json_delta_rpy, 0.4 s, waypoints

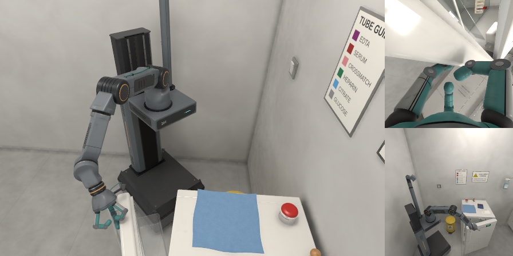R 533 -529 829, 62 3 -78, 73 -40 56, 9, tips 0 0 146, 16 9 108, -16 9 108. Camera 1100 -664 1713, -59 53 -62, 66 75 2

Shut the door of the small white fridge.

{"arm": {"position": {"x": 34.5, "y": 68.6, "z": 0.0}, "rotation": {"roll": 0.8, "pitch": 1.4, "yaw": -0.8}, "thumb": {"thumb_x": 0.0, "thumb_y": -0.4, "thumb_z": 0.2}, "index": {"index_x": 0.6, "index_y": 0.3, "index_z": -0.2}, "middle": {"middle_x": -0.6, "middle_y": 0.3, "middle_z": -0.2}}}
